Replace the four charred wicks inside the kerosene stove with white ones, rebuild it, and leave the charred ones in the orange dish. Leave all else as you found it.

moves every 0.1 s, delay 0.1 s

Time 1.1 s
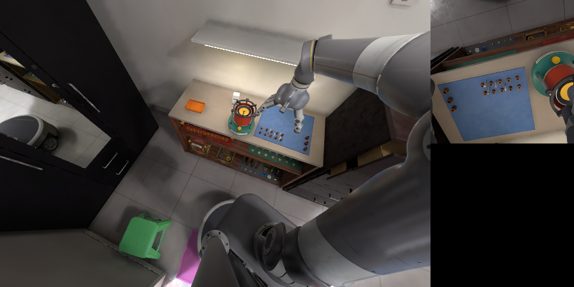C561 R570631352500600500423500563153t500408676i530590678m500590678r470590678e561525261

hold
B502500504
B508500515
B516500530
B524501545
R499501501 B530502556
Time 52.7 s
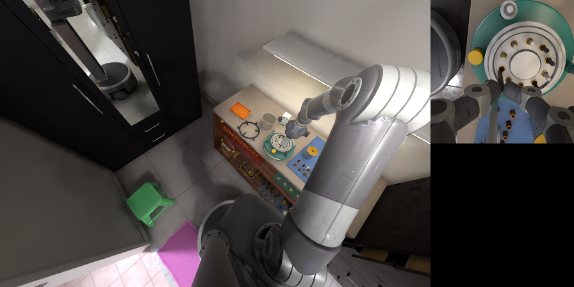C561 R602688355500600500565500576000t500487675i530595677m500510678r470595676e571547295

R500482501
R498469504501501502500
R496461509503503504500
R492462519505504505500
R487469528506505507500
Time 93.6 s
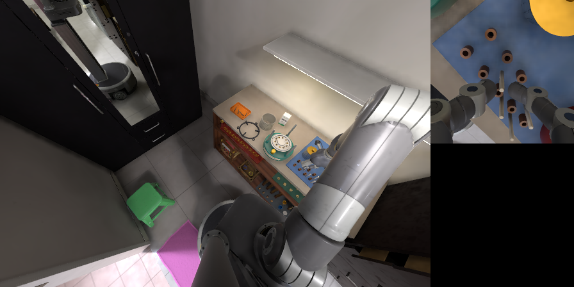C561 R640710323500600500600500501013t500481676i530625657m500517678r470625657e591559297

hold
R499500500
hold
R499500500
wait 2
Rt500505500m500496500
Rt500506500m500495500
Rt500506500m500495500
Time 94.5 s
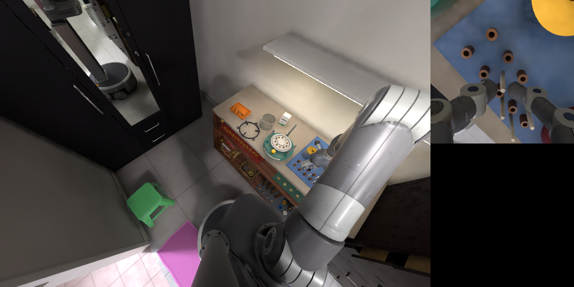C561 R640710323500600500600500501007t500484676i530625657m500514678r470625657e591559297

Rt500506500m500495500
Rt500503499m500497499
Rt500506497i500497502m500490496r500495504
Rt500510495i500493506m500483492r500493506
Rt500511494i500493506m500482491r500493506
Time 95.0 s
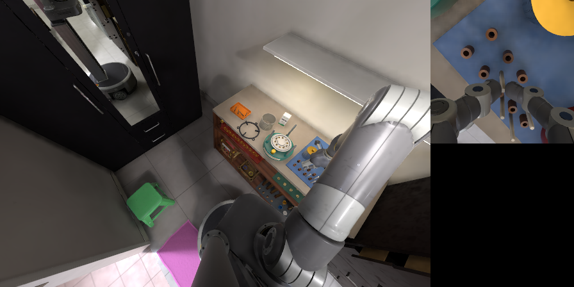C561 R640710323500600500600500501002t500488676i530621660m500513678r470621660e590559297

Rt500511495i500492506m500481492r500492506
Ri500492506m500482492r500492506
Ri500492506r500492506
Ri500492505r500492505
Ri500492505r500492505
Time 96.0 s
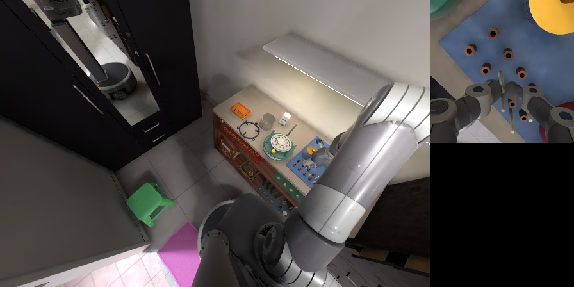C561 R639703324500600501600500501001t500488675i530600674m500512678r470599675e587554295

R491462517
R485463528499499500500i500496502
R481468537e472493505
R479474541e475498508
R477481543500499501500e479502510
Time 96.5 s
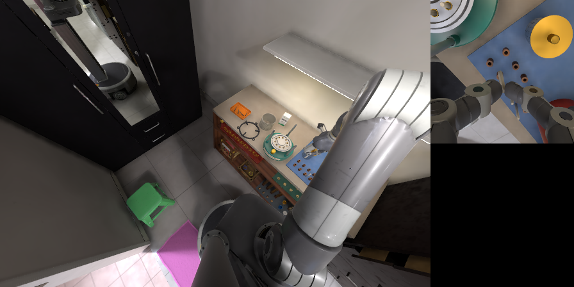C561 R631684340501600500600499502001t500488675i530595676m500512678r470595676e573548294

R475487544e483506512
R474496543500499500500
R475503539
R481512527
R489517515
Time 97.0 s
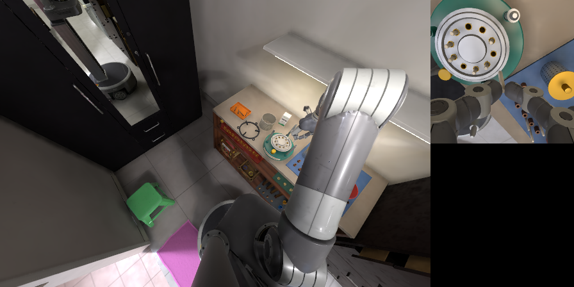C561 R618683361500600500600500503001t500488675i530594677m500512678r470595676e566553302

R495518506
R499516501
R500509500
hold
hold
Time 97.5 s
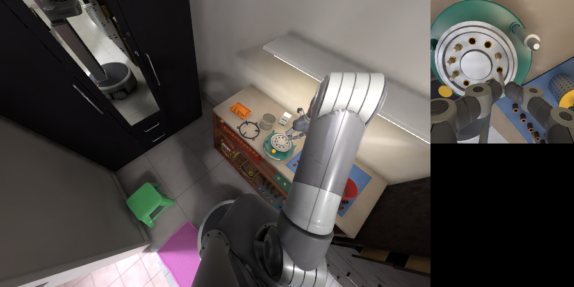C561 R616689363500600500600500503001t500488675i530594677m500512678r470595676e566557305

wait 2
R500503500
R500505500
R500507500
R500509500
R498511500
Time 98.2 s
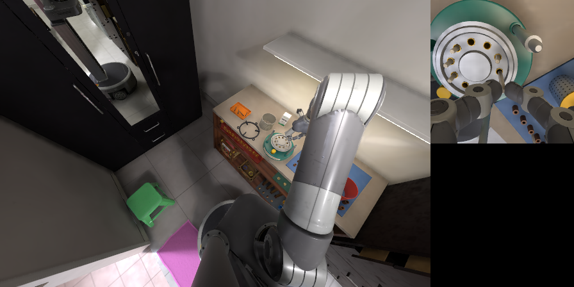C561 R616692363500600500600500503001t500488675i530594677m500512678r470595676e567559306

R497513500
R497515499
R498514499
R499512500
R500510500
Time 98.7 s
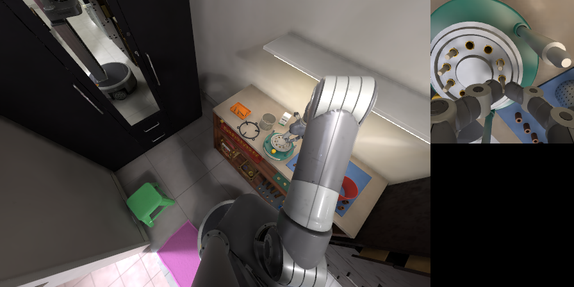C561 R615699363500600500600500503001t500488675i530594677m500512678r470595676e568562309

R500507500
R500505500
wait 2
Rt500508497m500486494
R500504499t500503499m500495498
R500503499t500499500m500501500
Rt500497500m500502500
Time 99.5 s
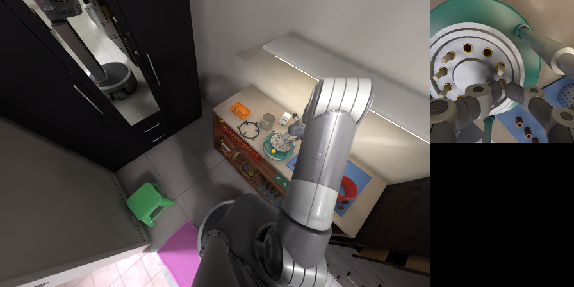C561 R615701363500600500600500503003t500488675i530594677m500514678r470595676e568563309

R500502500t500496500m500502500
R500500500t500495501m500502500
R500495500t500495501m500502500
R500488499500499500500t500495501m500502500
R503475498t500496501i500509496r500509496
R506466495500499500500i500517491r500517491
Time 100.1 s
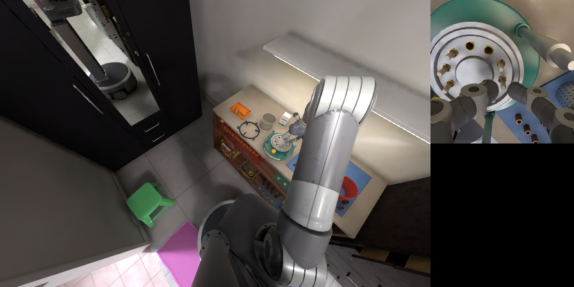C561 R616695362500600500600500504011t500483675i530596676m500517678r470597675e567559307

R515465488500496500500i500522486r500517490
R522469479499494500500i500519487r500516489
R527479469499493501500i500513490r500514490
R528489462500493501500i500507494r500510492
R525499458500493500500i500503497r500506495
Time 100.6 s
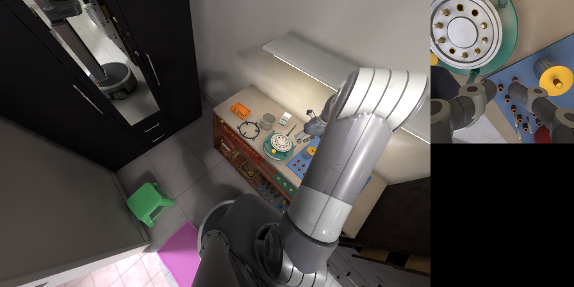C561 R628681349500600501599500515012t500481676i530621661m500517678r470623659e572549296

R521506456500493500500i500505496
R517513456499493500500i500503497r500505496
R515518456499493500500i500504496
R513523458500492500500i500502498r500503497
R512527460500493500500
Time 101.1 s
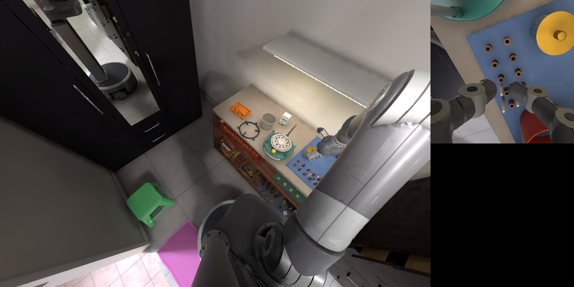C561 R637689324500600500596500529013t500481676i530624657m500517678r470625657e583546288

R510530467500495500500
R508530476500496499500
R504524487
R502516496500499500500
R500508499
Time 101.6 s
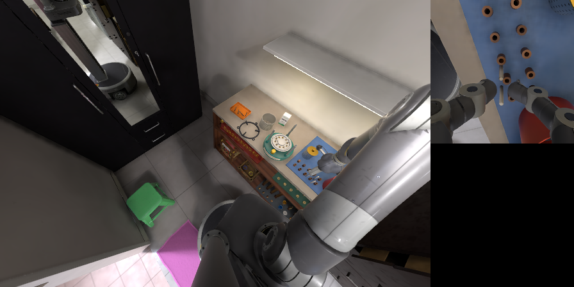C561 R641703313500600500594500535013t500481676i530625656m500517678r470625657e593551287

R500502500
hold
hold
R500506500
R499512499
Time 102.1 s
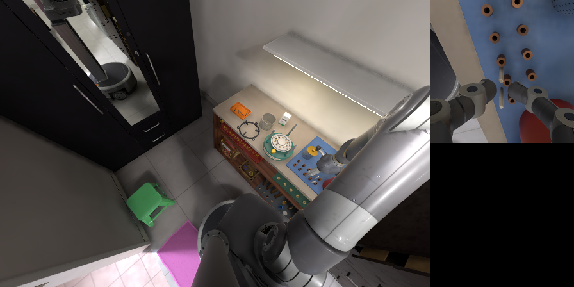C561 R641704313500600500594500535013t500481676i530625656m500517678r470625657e594552288

R500515499
R500513500
R500507500
R500502500
hold
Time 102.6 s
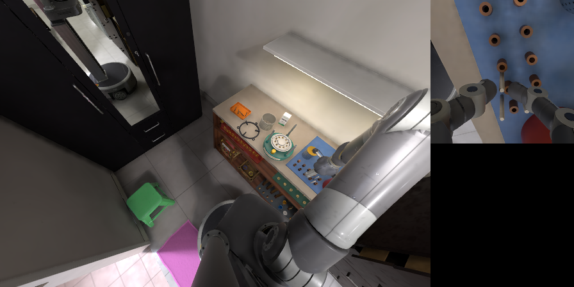C561 R641710313500600500594500535013t500481676i530625656m500517678r470625657e596556289

hold
Rt500505500m500496500
hold
Rt500505500
Rt500505500m500496500
Rt500502500m500499500
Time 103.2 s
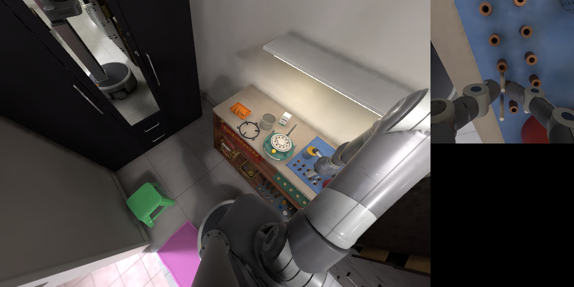C561 R641710313500600500594500535005t500486676i530625656m500514678r470625657e596555289

Rt500503499i500498502m500494498r500498502
Rt500507496i500493506m500488494r500493506
Rt500510495i500493506m500483492r500493506
Ri500492506r500492506
Rt500510496i500492506r500492506
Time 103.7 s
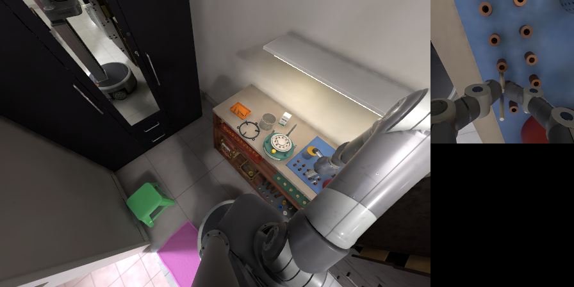C561 R641710313500600500594500535001t500488675i530618663m500512677r470618663e596555289

Ri500492506r500492506
Ri500492505r500492505
Ri500492505r500492505
R500496500i500492505r500492505
R500489500i500492505r500492505
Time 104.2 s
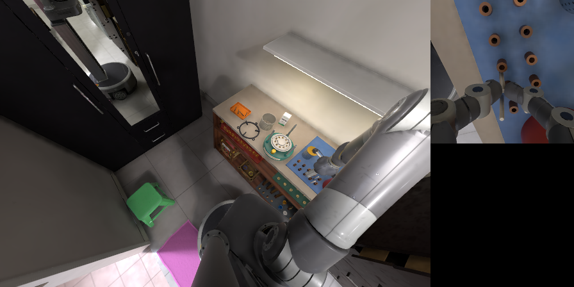C561 R641709313500600500593500535001t500488675i530606671m500512677r470605671e596555289

R499478500i500492504r500492504
R498467502
R495459506499497500500
R490455510499494500500i500496501r500496501
R485455515500492500500
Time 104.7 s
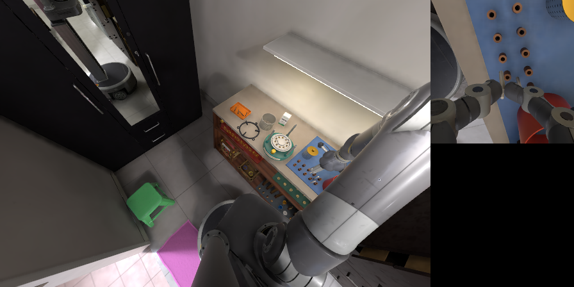C561 R638690316501600500592499540001t500488675i530596675m500512677r470596675e585544283

R482456517500491500500
R480458520499490501500
R478460523499490501500
R477463525499490500500
R475466526500489500500
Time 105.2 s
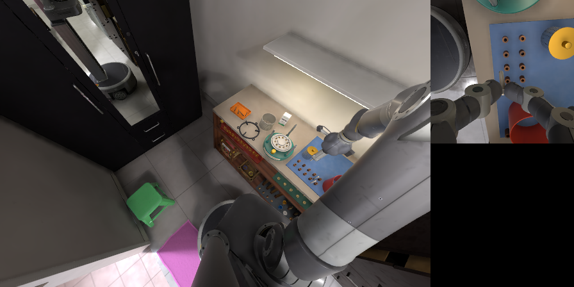C561 R627667327501600500583499556001t500488675i530594676m500512677r470594676e572534275

R472471529500489501500
R470477532499490501500
R470486535499490500500e487502509
R470498537500490500500e490506516
R473512534500490501500
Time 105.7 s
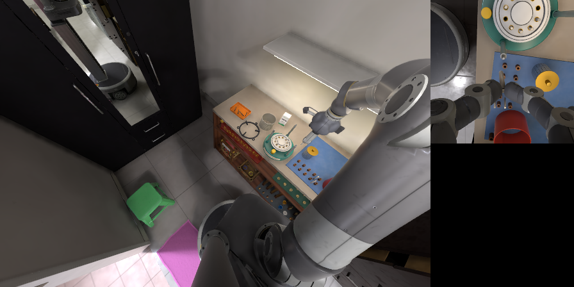C561 R610657345501600500570500572001t500488675i530594676m500512677r470594676e564533277

R477526529500490501500
R484538522501492500500
R490545514501495500500
R496547506501498500500
R499544501501499500500
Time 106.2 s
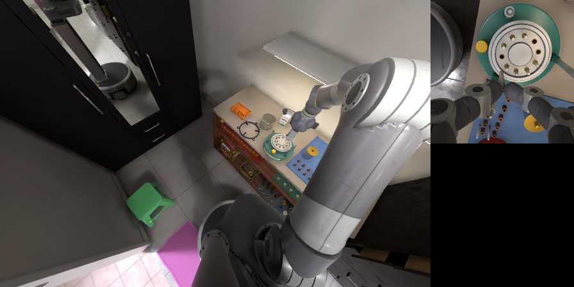C561 R602678356500600499560501580001t500488675i530594676m500512677r470594676e566543291

R501535499
R501524499
R501514499
hold
hold
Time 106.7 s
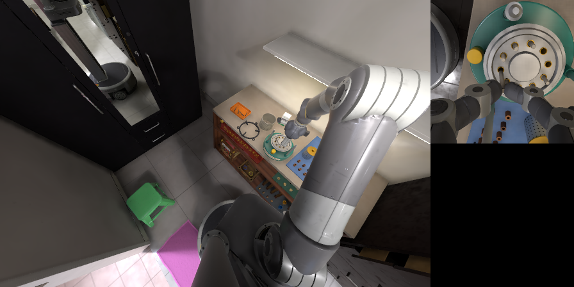C561 R602690356500600500560500580001t500488675i530594676m500512677r470594676e569548297

R500499500
hold
R500501500
R500503500
R499505500
R500507500
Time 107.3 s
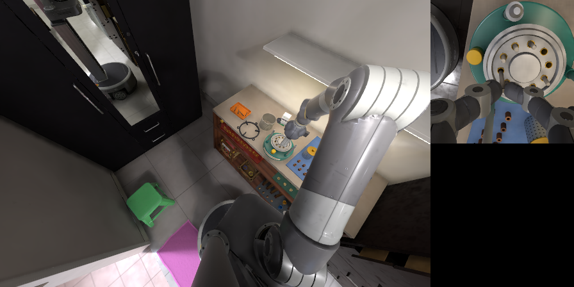C561 R602691356500600500560500580001t500488675i530594676m500512677r470594676e569549297

R500510500
R500512499
R499514498
R499515498
R499513499
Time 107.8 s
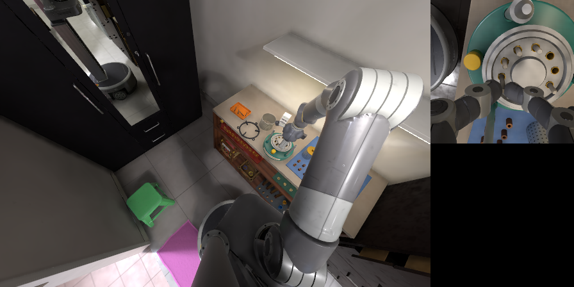C561 R602697355500600500560500580001t500488675i530594676m500512677r470594676e570552300

R500511499
R500509500
R500506500
R500505500
hold
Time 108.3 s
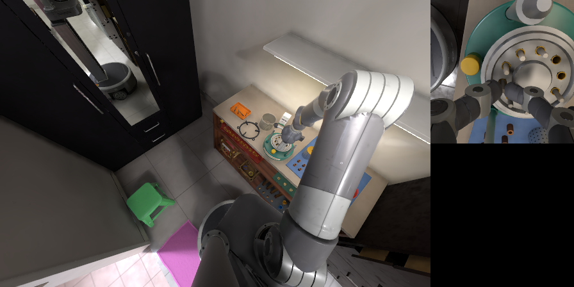C561 R602700356500600500560500580001t500488675i530594676m500512677r470594676e571554302

hold
R500504500t500505498m500492497
Rt500499500m500499500
R500503500t500498500m500501500
Rt500497500m500502500
R500501500m500502500
R500499500t500496501i500502499r500502499
R500494500t500495501i500504498m500501500r500504498
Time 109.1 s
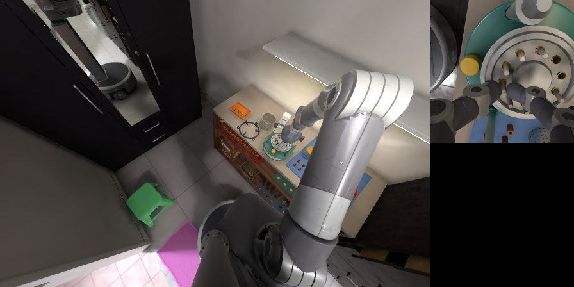C561 R602700355500600500560500580006t500486674i530594676m500515677r470594676e571554301

R500486500i500505498m500499500r500505498
R500472500i500516492m500501500r500516492
R500460499i500519489r500519489
R503453495500498500500i500516490r500516490
R507452490499496500500i500513490m500501501r500513490
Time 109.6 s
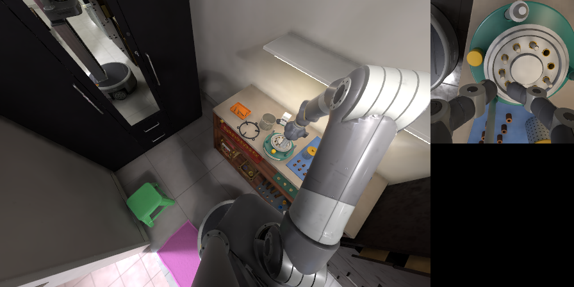C561 R602686355500600501559499580011t500482675i530612667m500516677r470612667e568544293

R515459481499493500500t500499501i500510493r500510493
R522469473500490500500
R529482466499488501500i500504497r500504497
R533493461499488501500
R533504460499489500500
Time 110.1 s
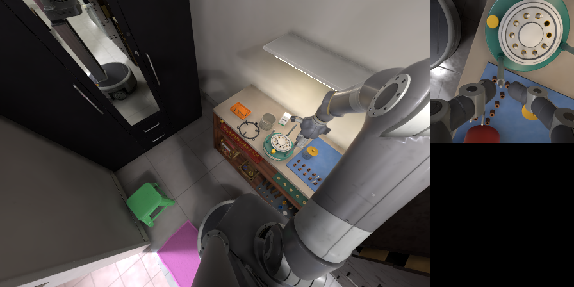C561 R613669341500600500544500590013t500481676i530625657m500517678r470625657e572535278

R532510461500489500500
R532516462500488500500
R531521463499489500500
R529526464499489500500
R529528466500489499500e524511500
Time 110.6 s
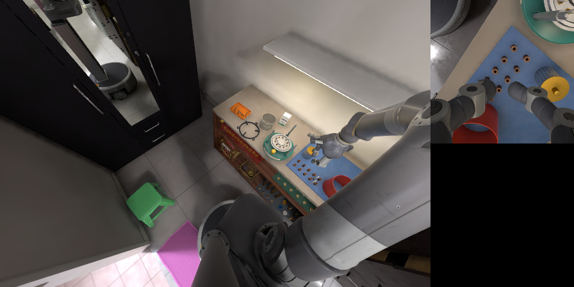C561 R631677320500600500523500597013t500481676i530625657m500517678r470625657e584537272

R527532469500489499500
R524535472500489500500
R518537478500491500500
R513537484500494499500
R506529492
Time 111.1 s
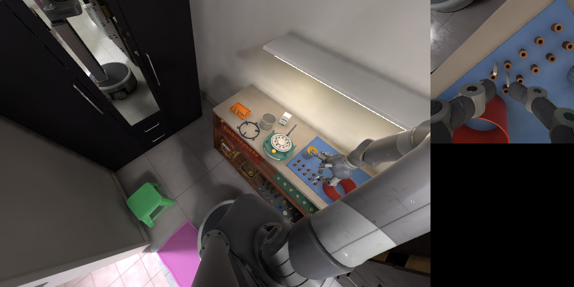C561 R644696305499600500504500600013t500481676i530625657m500517678r470625657e600546274

R502518497
R500508500
R500502500
hold
R500500500
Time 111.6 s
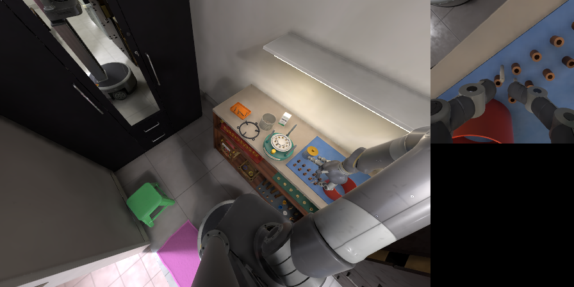C561 R645704303500600500503500600013t500481676i530625657m500517678r470625657e603549275

R500501500
R500506500
R500512500
R500514500
R500512500
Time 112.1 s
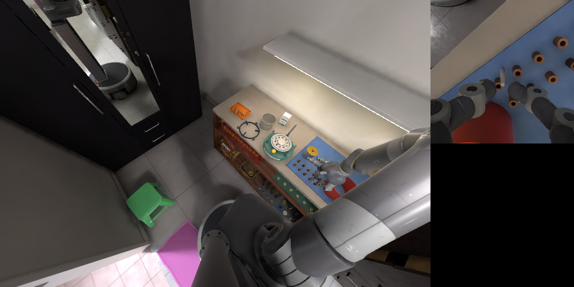C561 R645708303500600500503500600013t500481676i530625657m500517678r470625657e605552276

R500507500
hold
R500500500
hold
Rt500505500m500495500
Rt500506500m500494500
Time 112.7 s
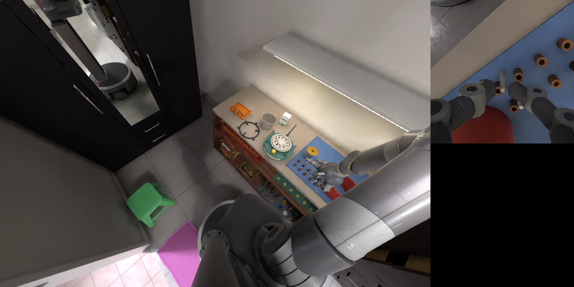C561 R645710303500600500503500600012t500481676i530625657m500516678r470625657e606554277

Rt500506500m500494500
Rt500506500m500494500
Rt500503499m500495498
Rt500506497i500497503m500489495r500497503
Rt500510494i500493506m500482491r500493506
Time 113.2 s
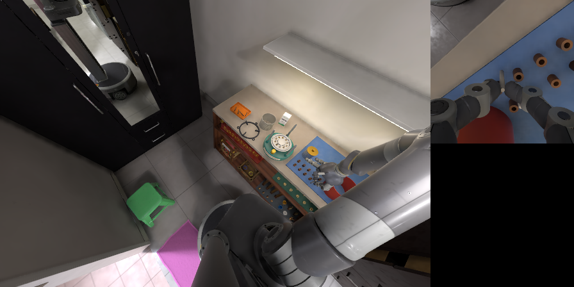C561 R645710303500600500503500600003t500486677i530624657m500512679r470624657e606554277

Rt500511494i500491508m500482491r500491508
Rt500512495i500492506m500481491r500492506
Ri500492506r500492506
Ri500493505m500482492r500493505
hold
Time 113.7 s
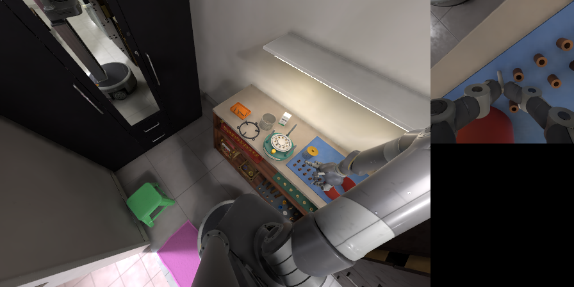C561 R645710303500600500503500600001t500487676i530608670m500511678r470608670e606554277

hold
R500492500
R500483500
R498473502
R496466506500499500500
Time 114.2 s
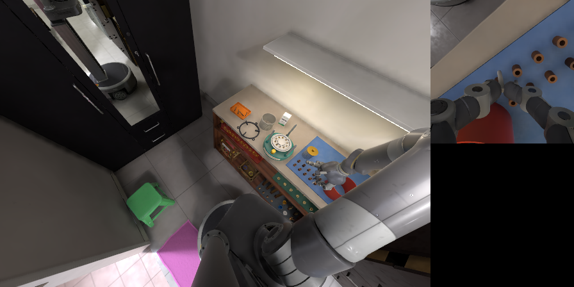C561 R645703304501600500503500600001t500487676i530606672m500511678r470606672e602549275

R491463515
R486463525499499501500
R482466532499498501500
R480471536500498500500
R479474538500498500500
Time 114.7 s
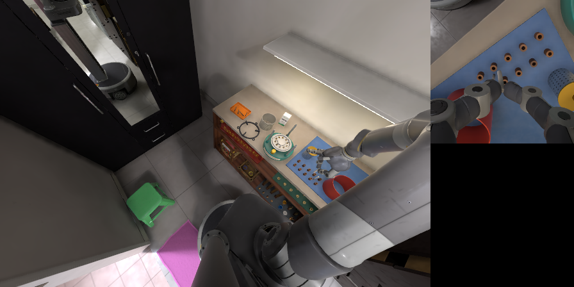C561 R637683318501600500499500600001t500487676i530606672m500511678r470606672e589540274

R478477539500498500500
R478479541500498500500
R477482542500498501500
R476485542500498501500
R475488543500498500500
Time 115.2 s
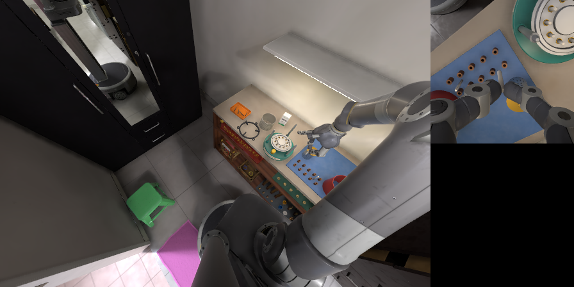C561 R624672340500600500496500600001t500487676i530606672m500511678r470606672e580539279

R475490544500497500500
R475494544
R476501543500498500500
R477507542501497500500e491517526
R479516538501498500500e493520526
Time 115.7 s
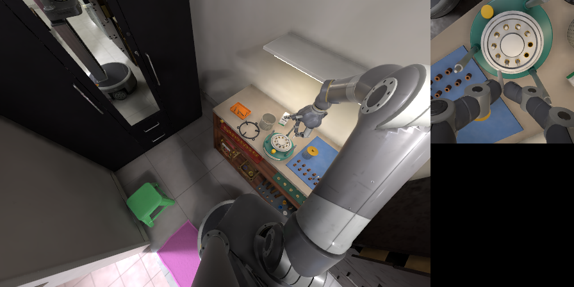C561 R610671365500600500491500600001t500487676i530606672m500511678r470606672e575546291

R483525531501498500500
R489533520
R495536510
R498529503
R500518500
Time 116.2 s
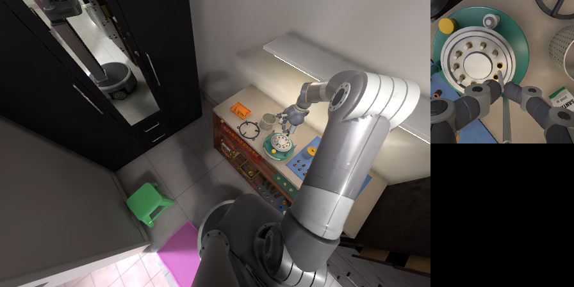C561 R604687375500600500489500599001t500487676i530606672m500511678r470606672e575557302

R501508499
hold
hold
hold
R500501499
R500504499
